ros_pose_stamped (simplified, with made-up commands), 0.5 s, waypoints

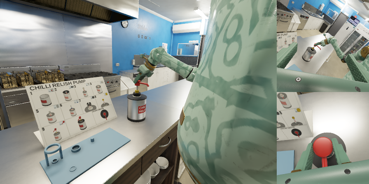R 399 -499 259, 59 -18 -79, -29 -96 0, 40. L 478 140 557, -2 -100 -7, -94 -1 34, 110. Base. Camera 165 282 422, 27 -92 -28, -96 -29 3
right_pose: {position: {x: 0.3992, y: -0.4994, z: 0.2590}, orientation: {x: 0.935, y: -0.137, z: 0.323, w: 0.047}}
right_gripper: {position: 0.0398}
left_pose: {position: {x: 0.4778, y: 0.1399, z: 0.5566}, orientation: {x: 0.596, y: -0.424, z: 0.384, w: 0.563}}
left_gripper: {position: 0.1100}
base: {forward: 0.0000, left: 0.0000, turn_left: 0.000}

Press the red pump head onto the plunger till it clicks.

right_pose: {position: {x: 0.3991, y: -0.4994, z: 0.2493}, orientation: {x: 0.935, y: -0.137, z: 0.324, w: 0.047}}
right_gripper: {position: 0.0566}
left_pose: {position: {x: 0.4777, y: 0.1399, z: 0.5566}, orientation: {x: 0.596, y: -0.424, z: 0.385, w: 0.563}}
base: {forward: 0.0000, left: 0.0001, turn_left: 0.000}
